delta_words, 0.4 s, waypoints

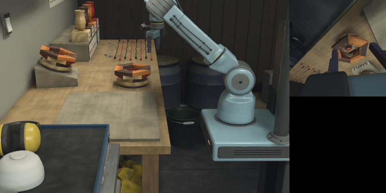R 58 408 1830, -1 100 1, -49 1 -87, 72. Camera 603, 0 34 94, 100 0 0

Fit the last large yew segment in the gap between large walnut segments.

R right 1 down 4 tipaway 0
